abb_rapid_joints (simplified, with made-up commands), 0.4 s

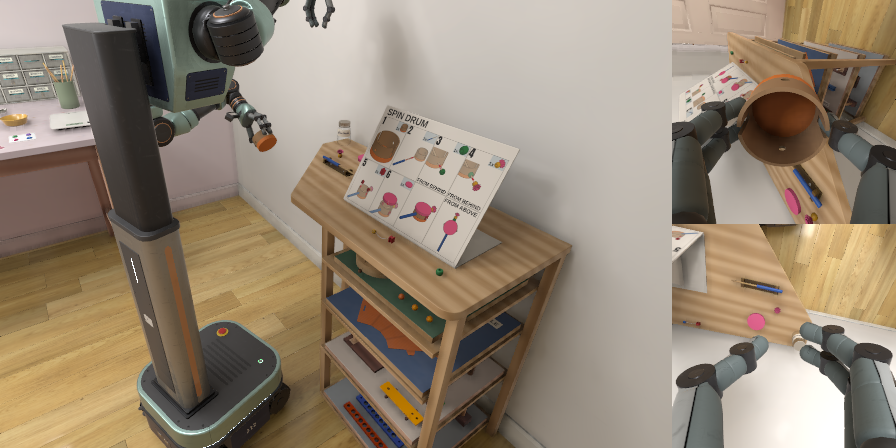R joints 108 -22 7 7 -114 -66, 624 5 1413, 0 0 -100, 0 100 0, 28, tips 0 -23 146, 12 22 147, -12 22 147. L joints 0 2 109 63 -105 -78, 384 54 1053, -12 -84 -53, 7 52 -85, 63, tips 0 41 145, 12 -40 147, -12 -40 147. Torso joints 880. Base. Camera -541 -1002 1544, 68 53 -52, 63 -78 3
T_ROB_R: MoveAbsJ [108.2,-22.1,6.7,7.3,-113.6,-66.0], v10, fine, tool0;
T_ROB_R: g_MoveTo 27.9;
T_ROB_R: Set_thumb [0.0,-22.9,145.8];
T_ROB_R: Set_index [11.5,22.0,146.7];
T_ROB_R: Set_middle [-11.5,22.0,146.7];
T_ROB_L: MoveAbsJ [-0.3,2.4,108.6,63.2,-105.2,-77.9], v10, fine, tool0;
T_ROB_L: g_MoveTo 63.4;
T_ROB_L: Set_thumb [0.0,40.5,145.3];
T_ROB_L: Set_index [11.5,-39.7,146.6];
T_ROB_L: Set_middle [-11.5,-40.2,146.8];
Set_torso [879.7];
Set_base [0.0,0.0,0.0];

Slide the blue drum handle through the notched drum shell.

T_ROB_R: MoveAbsJ [110.1,-21.7,3.2,8.0,-111.8,-66.5], v300, fine, tool0;
T_ROB_R: g_MoveTo 27.7;
T_ROB_R: Set_thumb [0.0,-23.5,146.0];
T_ROB_R: Set_index [11.5,21.5,147.0];
T_ROB_R: Set_middle [-11.5,21.5,147.0];
T_ROB_L: MoveAbsJ [-0.2,1.8,108.7,62.5,-105.5,-77.9], v200, fine, tool0;
T_ROB_L: g_MoveTo 48.6;
T_ROB_L: Set_thumb [0.0,19.2,141.4];
T_ROB_L: Set_index [11.5,-23.3,144.4];
T_ROB_L: Set_middle [-11.5,-23.9,144.7];
Set_base [-2.4,57.7,2.4];
